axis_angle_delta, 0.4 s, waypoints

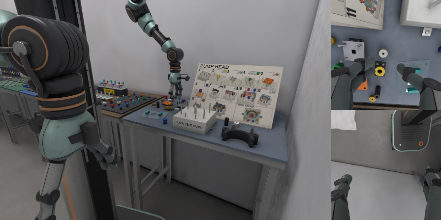R 182 -289 138, 0 0 -100, 0 100 0, 126, tips 0 -75 146, 12 74 147, -12 74 147. L 156 456 86, 0 0 -100, -20 -98 0, 40, tips 0 29 145, 12 -28 147, -12 -28 147. Base. Camera 392 -471 374, -28 89 -35, 95 30 -2

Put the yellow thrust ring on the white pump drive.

right position: 0.0 0.0 0.0
left position: -4.9 2.6 -2.9; rotation: -0.04 0.18 -0.98 2.1; gripper: 4.0; thumb: 0.0 0.0 0.1; index: 0.0 0.1 0.0; middle: 0.0 0.1 0.0
base: 0.0 0.0 0.0
